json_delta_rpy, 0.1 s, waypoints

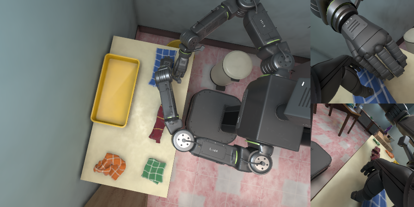R 442 -144 47, 0 1 -100, -5 100 1, 56, tips 13 5 104, 18 73 105, 3 73 105, -10 74 102, -23 76 91. L 520 -138 47, 0 -1 -100, -6 100 -1, 56, tips 13 -5 105, 18 -74 106, 3 -73 105, -11 -74 102, -23 -76 91. Base. Camera 514 147 995, 2 -7 -100, -96 -27 0

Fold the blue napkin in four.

{"right": {"position": {"x": 5.0, "y": 0.0, "z": -2.9}, "rotation": {"roll": 0.0, "pitch": 0.3, "yaw": 0.0}, "thumb": {"thumb_x": 0.1, "thumb_y": 0.1, "thumb_z": 0.0}, "index": {"index_x": 0.0, "index_y": 0.2, "index_z": 0.0}, "middle": {"middle_x": 0.0, "middle_y": 0.2, "middle_z": 0.0}, "ring": {"ring_x": 0.0, "ring_y": 0.7, "ring_z": 0.0}, "little": {"little_x": -0.1, "little_y": 0.3, "little_z": 0.5}}, "left": {"position": {"x": 4.9, "y": 0.3, "z": -3.5}, "rotation": {"roll": -0.2, "pitch": 0.3, "yaw": -0.1}, "thumb": {"thumb_x": 0.1, "thumb_y": -0.1, "thumb_z": 0.0}, "index": {"index_x": 0.0, "index_y": -0.2, "index_z": 0.0}, "middle": {"middle_x": 0.0, "middle_y": -0.2, "middle_z": 0.0}, "ring": {"ring_x": 0.1, "ring_y": 0.6, "ring_z": 0.9}, "little": {"little_x": 0.3, "little_y": 1.0, "little_z": -0.1}}, "base": {"forward": 44.9, "left": 0.0, "turn_left": 0.0}}
